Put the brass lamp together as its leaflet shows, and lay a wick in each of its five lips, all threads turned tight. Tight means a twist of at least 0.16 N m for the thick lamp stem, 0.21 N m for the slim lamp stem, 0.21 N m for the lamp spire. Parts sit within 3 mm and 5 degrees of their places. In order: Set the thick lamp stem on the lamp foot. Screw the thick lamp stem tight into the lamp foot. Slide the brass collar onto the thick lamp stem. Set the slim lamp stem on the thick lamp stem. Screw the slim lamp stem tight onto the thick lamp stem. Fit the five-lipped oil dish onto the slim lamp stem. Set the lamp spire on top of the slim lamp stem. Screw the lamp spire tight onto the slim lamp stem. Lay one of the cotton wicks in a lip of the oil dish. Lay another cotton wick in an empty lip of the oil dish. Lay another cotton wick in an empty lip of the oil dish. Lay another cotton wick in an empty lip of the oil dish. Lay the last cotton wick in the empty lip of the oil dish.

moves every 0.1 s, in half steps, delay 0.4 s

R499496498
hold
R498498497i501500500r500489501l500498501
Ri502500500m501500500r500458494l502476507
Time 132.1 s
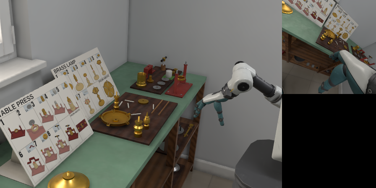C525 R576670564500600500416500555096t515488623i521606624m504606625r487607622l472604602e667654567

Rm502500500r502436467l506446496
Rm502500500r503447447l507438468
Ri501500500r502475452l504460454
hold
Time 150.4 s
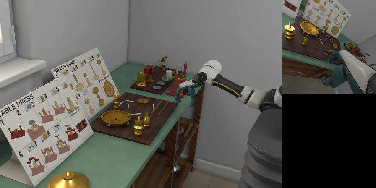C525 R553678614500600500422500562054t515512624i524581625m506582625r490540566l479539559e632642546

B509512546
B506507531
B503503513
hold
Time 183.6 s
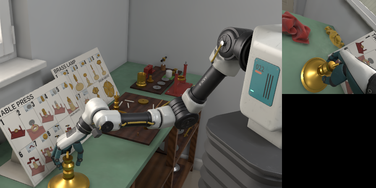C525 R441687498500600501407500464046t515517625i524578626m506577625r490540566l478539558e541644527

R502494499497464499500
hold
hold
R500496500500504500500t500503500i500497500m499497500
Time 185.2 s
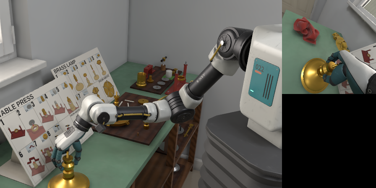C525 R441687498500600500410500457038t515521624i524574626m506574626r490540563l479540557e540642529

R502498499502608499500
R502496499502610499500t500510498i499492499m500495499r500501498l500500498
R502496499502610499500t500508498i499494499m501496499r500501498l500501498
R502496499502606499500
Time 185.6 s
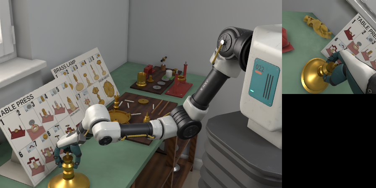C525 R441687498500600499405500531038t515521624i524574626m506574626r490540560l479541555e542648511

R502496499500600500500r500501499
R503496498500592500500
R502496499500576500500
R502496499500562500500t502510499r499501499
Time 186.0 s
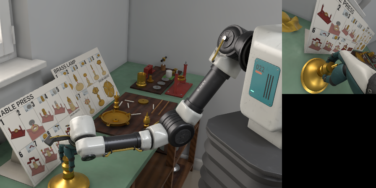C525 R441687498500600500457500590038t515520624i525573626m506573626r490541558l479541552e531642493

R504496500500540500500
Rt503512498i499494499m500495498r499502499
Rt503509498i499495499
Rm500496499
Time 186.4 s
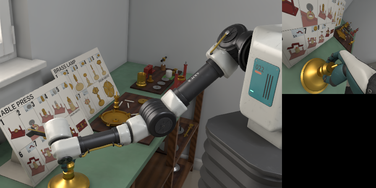C525 R441687498500600500523500597038t514520624i524573625m507573625r490541557l478541551e514627484

Rt502508499
Rt500504500i499498500m500499500
R503496498503496501500t499500500i500501500m500501500r500499500
R503496498501486502500t500498500i500503500m500503500
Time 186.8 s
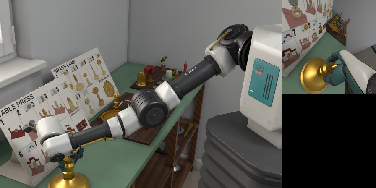C525 R441687497500600500539500592038t515520624i525573625m507573625r490543556l478542551e509620482

R503496498500474500500t500497500i500503500m500503500
R504496500500454500500i500502500
R504496500500434500500r500500501l500500501
R504498500500416500500r500500503
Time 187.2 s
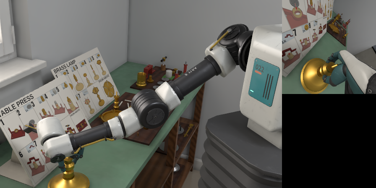C525 R441687497500600500537500593040t515519624i524574626m506574625r490543556l478542551e509620482

R503496498500402500500r500499504l501498505
R504496500500392500500i499500500r500498507l500499503
R503496501500390500500l501497504
R503496501501390502500r500499504l501498503
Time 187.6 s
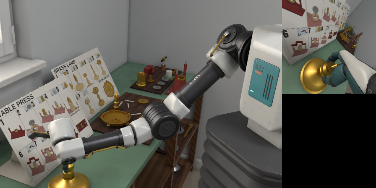C525 R441687498500600500499500600045t515517624i524576625m506577625r490542557l478542552e519632486

R503496501498390501500r500500502l501499503
R502496499498390501500r500500502
R500496500498390501500
R502496499498396501500l500501501
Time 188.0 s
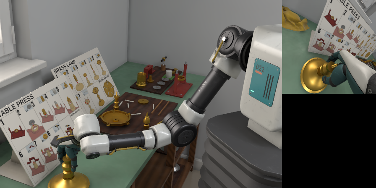C525 R441687498501600500427500569045t515516624i524577625m506577625r490540563l478539556e536645498

R502496499499400498500
R502496499499406498500
R499496498497410499500
R500496500497414499500
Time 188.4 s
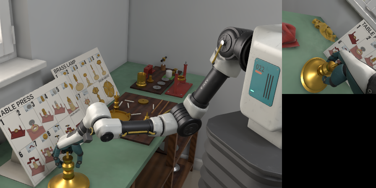C525 R441687498500600501400500494046t515516624i523577626m506577625r490540566l479539558e543647517

R500496500499420498500
R500494500499428498500
R501494497497458499500
hold
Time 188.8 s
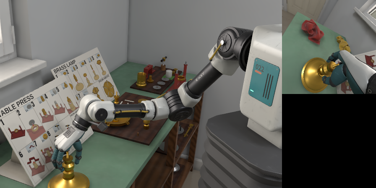C525 R441687498500600501427500432046t515516624i523577626m506578626r490540566l479539559e537640531

hold
R503494501500500500500
hold
Rt500505500i500495500m500495500
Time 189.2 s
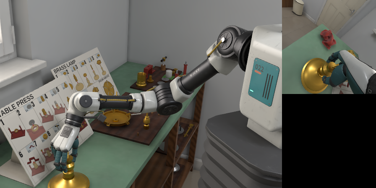C525 R441687498500600500461500408046t515516624i523577625m506577625r490540566l479539559e527634531

R502498499500504500500
R500498500500510500500t500505500i500495500m500499500
R503498501500520500500t500499500i500499500m500499500
R503498501500534500500t500505499i500497499m500496499
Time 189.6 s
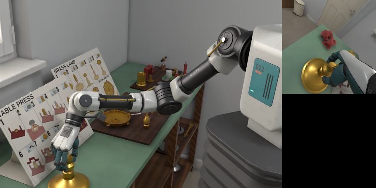C525 R441687498500600500461500408045t515516624i523577625m506577625r490540566l479539559e527634531

R503498501500552500500t501510498i499494499m500493498r500500497l500500498
R503498501502568499500t501513498i499492499m500492498
R504496500503580501500i499492499r500500497l501500497
R503496498501586502500r500500497
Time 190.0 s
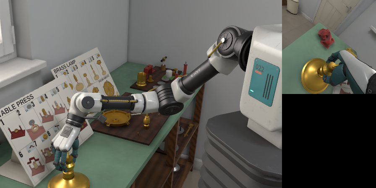C525 R441687498500600500451500413041t515519625i524574626m507576626r490540566l479539559e529635531

R502498499500594500500r500500497l501501498
R502498499500600500500l501501498
R502498499503604501500r500500497l500500498
R502498499503608501500l500500498
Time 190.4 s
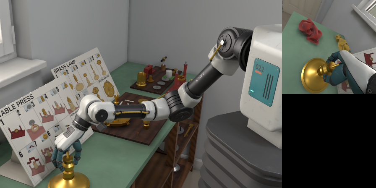C525 R441687498500600500414500449038t515522624i524574626m507575626r490540563l479539557e537640531

R502496499502610499500
R503498501502610499500r500501498l500501498
R503498501503610501500
R502496499503608501500
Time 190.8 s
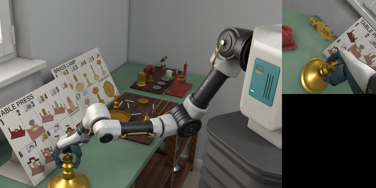C525 R441687498500600499402500521038t515521624i525574626m507574626r490540560l479540554e543647516

R502496499502606499500r500501499l500501499
R503496501500598500500
R503496501500590500500
R503496501500576500500r499501499
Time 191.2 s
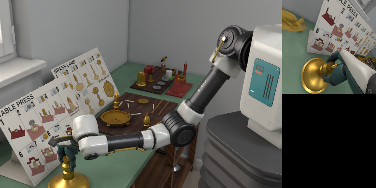C525 R441687497500600500448500585038t516521624i525574626m507574625r490540557l478541552e535645497

R503496501500562500500
R504496500500540500500
R504496500502518499500
hold
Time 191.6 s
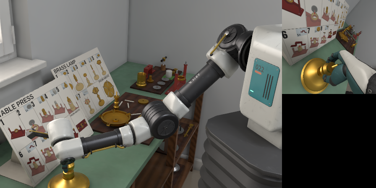C525 R441687497500600500516500599038t515521624i525573626m507574626r490541557l478542551e518631485

hold
R505496502498496501500t501511498i499494499m499495499r500501500
R505496502498494501500t501505499i499498499m500498499
R504496500501484502500t500499500i500501500m500501500r500499500
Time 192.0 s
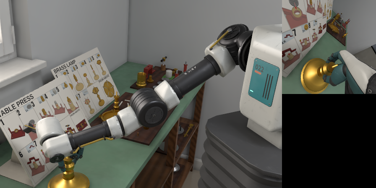C525 R440687497500600500540499592038t514521624i524573626m507574626r490542556l478542551e508619482

R504496500503470501500t500498500i500503500m501503500r500499500
R504496500500450500500t499497500i500504500m500504500
R504496500500432500500i500503500
R504498500500412500500
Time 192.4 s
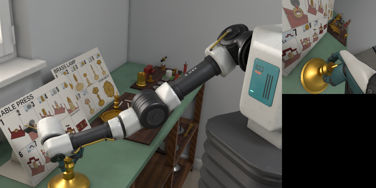C525 R441687498500600500536500593039t515520624i524573625m506574625r490542556l478542551e509621482

R503498498500398500500i500501500
R504496500500390500500r500500502l500500503
R503496501501390502500m500499500r500499506l501498505
R500496500499392503500i500499500r500499505l500499503
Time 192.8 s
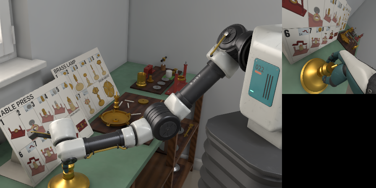C525 R441687498500600500495500600046t515517624i524577625m506578625r490541556l478542551e520633486

R502496499498390501500l501498505
R502496499500388500500r500500502
R502496499500390500500r500500502
R501496497497398499500i499500500r500500502l500500502
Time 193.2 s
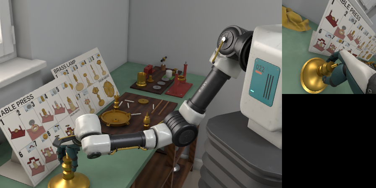C525 R441687498500600500425500566046t515517624i524578625m506577625r490541560l478541555e537646499

R499496498497402499500r500500502
R500496500497406499500i499499500r500500502
R500496500497410499500r500500502
R500496500497414499500
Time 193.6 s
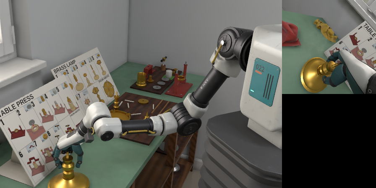C525 R441687498500600501400500491046t515516624i524577626m506577625r490540563l479539558e543647518

R500494500497420499500
R502494499497434499500
R501494497500464500500
R502494499500488500500
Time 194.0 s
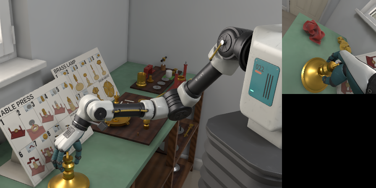C525 R441687498500600501429500430046t515516624i523577626m506577625r490540565l478539559e537640531

hold
R503496501
Rt500505500i500495500m500495500
R502498499500504500500
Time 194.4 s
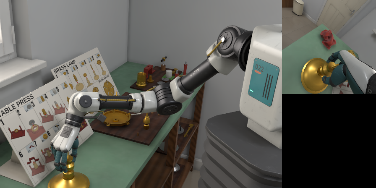C525 R441687498499600500461500408045t515516624i523577626m506577625r490540566l478539559e527634531

R502498499500512500500t500505500i501500500m500499500
R503496501500524500500t500501500
R503496501500536500500t501504499i500496499m500497499
R502496499500550500500t501508498i499493499m500493498r500500497l501500498
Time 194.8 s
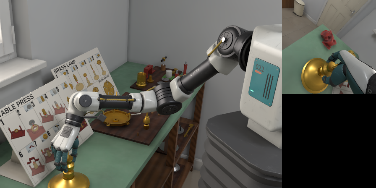C525 R441687498500600500461500408042t515518625i523575626m506576626r490540566l478539559e527634531

R503498498502564499500t501513498i499491499m500491498
R503498498502576499500r500500497l501500497
R503498498501586502500t502512498r500500497
R503498498501592502500l501500498
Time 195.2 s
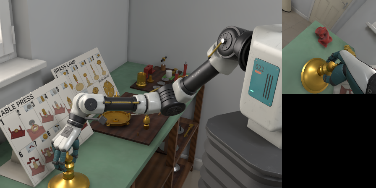C525 R441687498500600500442500418040t514521624i524575626m506575626r490540566l478539559e531636532

R502498499500594500500r500500497l501500498
R502498499500596500500r500500497l500500498
R503498498502592499500
R502496499500488500500t508511498m499495498r500501497l500500498
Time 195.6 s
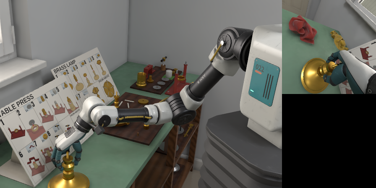C525 R441687498500600500407500464038t513522624i525574626m507574626r490540562l479539556e540642528

hold
hold
Rt501512498i499491498m500498500r500501499l500501498
hold
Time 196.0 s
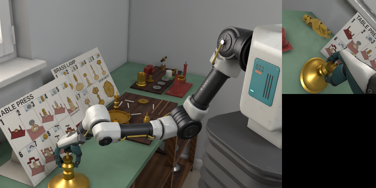C525 R441687498500600499402501522036t510522624i525574626m506573625r490540559l479540554e543648513

Rt500510498i499492499l500501499
R502496495500498500500t501504500i500497500m500499500l500500501
R502496495500494500500t501499500i500501500m500500499r500499500
R500498491500484500500t501497500i500503500m500503499
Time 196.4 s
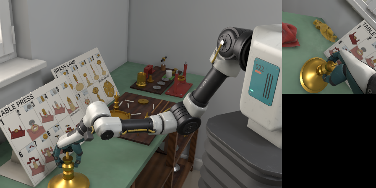C525 R441687499500600499400500501037t516522624i524575626m506572625r490541557l478540552e543647519

R500498488500474500500t501497500i500503500l501499501
R501496493500478500500m500502500
R502496499500486500500
hold
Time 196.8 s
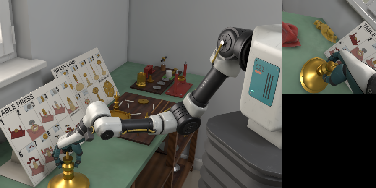C525 R441687498500600500400500498039t515520625i524576626m505573625r490541557l478540552e543647519

R502498499500498500500t500499500i500499500r500500502l500500502
Rr500500504l500500503
Rt499499500m501501501r500499504
Rr499501504
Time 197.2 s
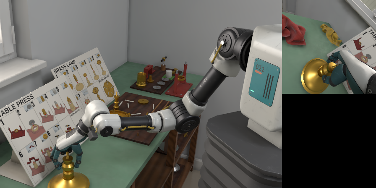C525 R441687497500600500401500484044t516518625i524579626m505576625r490540557l479540553e542646521

R502496499i500499500r500500504l500500502
hold
R500496500r500500502
Rr500500502l500500502
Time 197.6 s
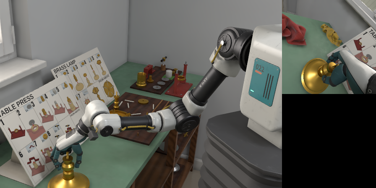C525 R441687497500600500401500484045t516517625i524578626m506576625r491540561l478539556e542646522

hold
hold
Rt500505500i500493500m500494500l501500501
R503498501
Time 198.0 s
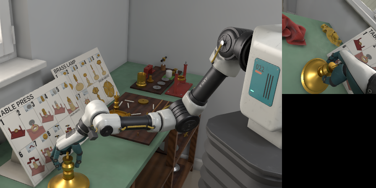C525 R441687497500600500401500484045t515517625i524577626m506577626r490540564l478539557e542646522

Rt500505500i500493500
Rt500505499i500495499m500497499
Rt501518496i499490497m500491497r500500498l500500498
Rt502530491i498484495m499486494r500500497
Rt503533489i498482495m499484494l501500497
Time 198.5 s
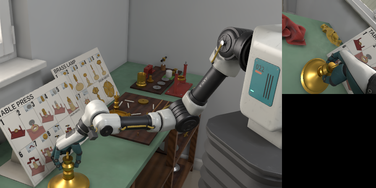C525 R441687497500600500401500484040t515519625i524573626m506574626r490540566l479539559e542646522

R503496498500502500500t503533489m499484494r500500497
R503496498500516500500i497482495r500500497l501501498
R502496499500532500500l500500498
R502496499502538499500r500500497l500500498
R503496501503538501500
R503496501501524502500t508532489m500483494r500500497l500500498
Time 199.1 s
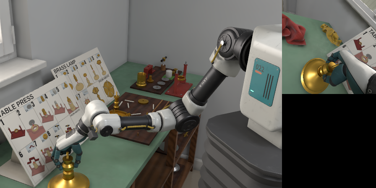C525 R441687497500600500401500484036t515521624i525572625m506572625r490540563l479539557e542646522

R502496503500510500500
Rt511532489m499482494r499501498l500501498
hold
R502496499500500500500
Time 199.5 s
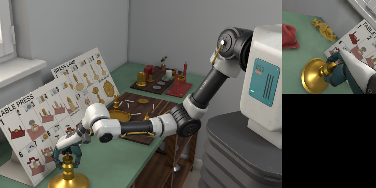C525 R441687497500600500400500509036t511521624i525571625m506573625r491540560l479540554e543647515

Rt510532489i497482495r500501499l500501499
hold
hold
Rt509528492i497485496m500485495r500501499
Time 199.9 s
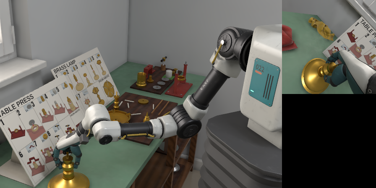C525 R441687497500600500401500512036t512521624i525571625m506573625r490541557l479540552e543647515

R503496501t504512498i499494499m500494499
Rt500499500i500501500m500501500r500499500
R503496501502504499500t500497500i500503500m500503500r500499501
R503496501t500496500i500505500m500505500
Rt501486500i500514500m500514500r500499502l500499503
Rt502487500i499515500m500512500r500499506
Rt503491500i499510500m500507500r500500505l501498504
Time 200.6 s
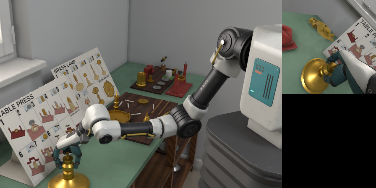C525 R441687497500600499401500512038t512520624i525572626m506574625r490542556l478541551e543647515

Rt502498500i499502500r500500503l501499504
Ri499499500r500500502l500499504
Rr500500502l500500504
Rl500500502
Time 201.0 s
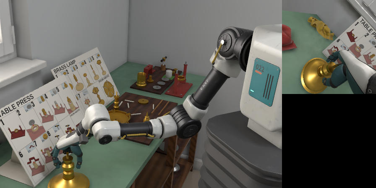C525 R441687497501600500401501513061t513509624i525584626m506585625r490540559l478541553e542647514

R502494499r500500502l500500502
R502480499r500500502
R502460499
R502438499
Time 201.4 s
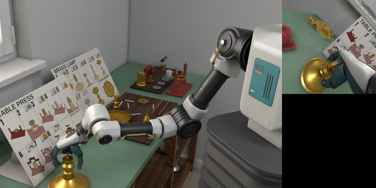C525 R441687497501600500401501513065t515507624i524587626m506586625r490540563l478539558e542647514

R503424501
R508426518500504500500
R514442541500510500500
R523480565500516500500
